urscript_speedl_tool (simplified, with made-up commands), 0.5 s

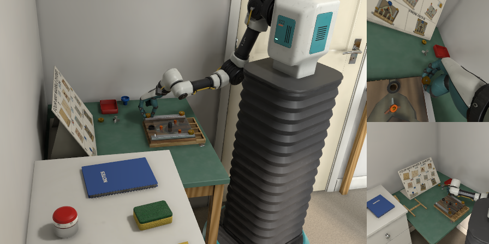R -106 918 1691, 0 100 -1, -93 0 37, 14, tips 9 32 123, 28 59 125, 8 63 125, -10 43 56, -22 42 51. Base. Camera 978, 3 49 87, 100 -6 0

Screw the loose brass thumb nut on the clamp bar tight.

speedl(in_tool([0.003, 0.000, 0.000, 0.00, 0.00, 0.33]), a=5)
rq_move(255)
set_thumb([0.006, 0.002, -0.002])
set_index([0.000, -0.002, -0.002])
set_middle([0.000, 0.000, 0.000])
set_ring([0.000, 0.000, 0.000])
set_little([0.000, 0.000, 0.000])
set_base([0.000, 0.000, 0.000])
